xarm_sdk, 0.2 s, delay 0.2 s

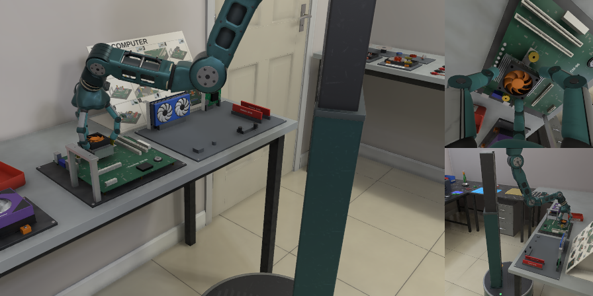R 524 48 77, 1 -1 -100, -88 47 -1, 80, tips 0 -48 152, 42 24 153, -42 24 153. Base. Camera -83 1042 579, 21 -88 -43, -97 -25 2
arm.set_servo_cartesian([523.9, 48.1, 76.9, -179.2, -0.1, -118.0])
arm.set_gripper_position(460)
arm.move_thumb(0.0, -47.7, 152.3)
arm.move_index(41.8, 24.1, 152.7)
arm.move_middle(-42.4, 24.5, 152.8)
base.move(0.0, 0.0, 0.0)

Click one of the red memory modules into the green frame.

arm.set_servo_cartesian([523.7, 48.1, 92.4, -179.2, -0.1, -118.0])
arm.move_thumb(0.0, -47.9, 152.3)
arm.move_index(41.5, 24.4, 152.8)
arm.move_middle(-42.5, 23.9, 152.9)
